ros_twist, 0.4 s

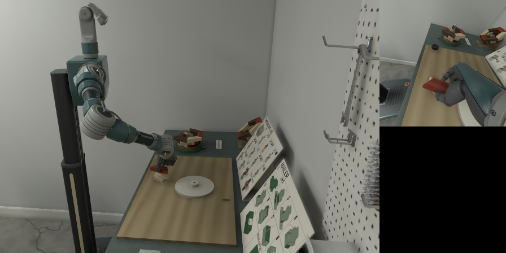R 358 -215 948, -31 19 -93, 51 86 0, 17, tips 15 24 124, 16 67 125, 6 44 65, -10 40 58, -21 40 53. Base. Camera 335 -1541 1648, 12 93 -35, 99 -12 0

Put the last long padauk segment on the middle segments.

twist: {linear: {x: 0.056, y: 0.218, z: 0.023}, angular: {x: 0.00, y: 0.00, z: -0.68}}
gripper: {position: 0.002}
thumb: {thumb_x: 0.000, thumb_y: 0.000, thumb_z: 0.000}
index: {index_x: 0.000, index_y: 0.000, index_z: 0.000}
middle: {middle_x: 0.000, middle_y: 0.003, middle_z: -0.005}
ring: {ring_x: 0.000, ring_y: 0.000, ring_z: 0.000}
little: {little_x: 0.000, little_y: 0.001, little_z: -0.003}
cmd_vel: {linear: {x: 0.000, y: 0.000}, angular: {z: 0.000}}
